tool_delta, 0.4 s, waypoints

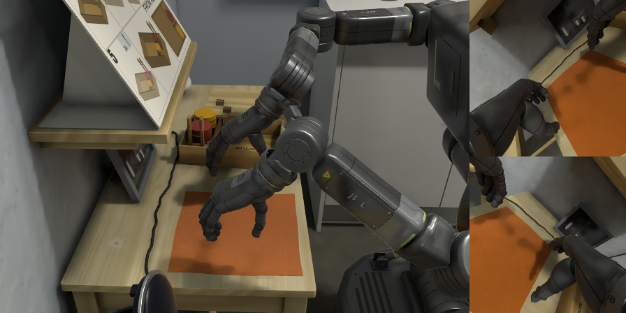R 11 554 831, 0 100 0, -100 0 -9, 96, tips 15 -13 123, 21 105 124, 4 107 125, -13 107 121, -27 102 103. L 2 553 637, 1 100 0, 98 -1 -19, 55, tips 15 -12 124, 21 -82 125, 4 -82 125, -12 -83 122, -27 -85 109. Base. Camera 641, 0 53 85, 100 0 0

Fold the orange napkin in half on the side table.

R500501518500500500476t500517501i500483502m500486500r500486500l500488506 L500499519t500500500i500499500m500500500r500500500
